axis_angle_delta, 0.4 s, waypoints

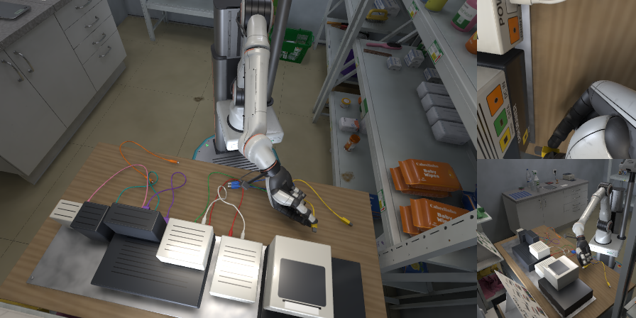R 676 44 110, 81 59 -5, -8 2 -100, 0, tips 20 53 176, 23 80 178, 9 64 90, -15 61 80, -31 59 72. Base. Camera 866 -269 810, -54 18 -82, 23 97 5

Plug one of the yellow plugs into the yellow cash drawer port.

position: 1.1 -0.6 0.2; rotation: 0.98 -0.15 -0.08 1.5; thumb: 0.3 1.6 -0.5; index: 0.2 -1.6 -0.5; middle: 0.0 -0.1 0.0; ring: 0.1 0.0 0.0; little: 0.1 -0.1 0.0
base: 0.0 0.0 0.0
